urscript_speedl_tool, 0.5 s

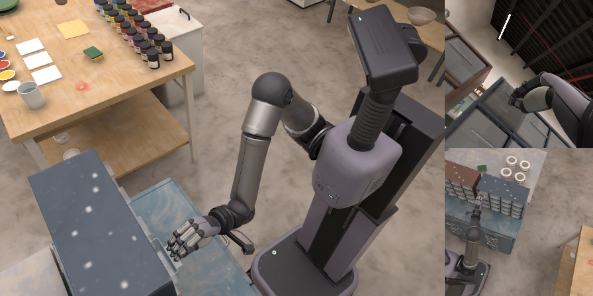R -91 682 286, -73 24 -64, -18 -97 -16, 0, tips 13 33 104, 18 43 104, 5 43 105, -11 42 103. Camera 1848, 0 76 65, 100 0 0

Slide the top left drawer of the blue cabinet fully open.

speedl(in_tool([0.014, -0.033, -0.134, 0.00, 0.00, 0.00]), a=5)
rq_move(255)
set_thumb([0.000, 0.000, 0.000])
set_index([0.000, 0.000, 0.000])
set_middle([0.000, 0.000, 0.000])
set_ring([0.000, 0.000, 0.000])
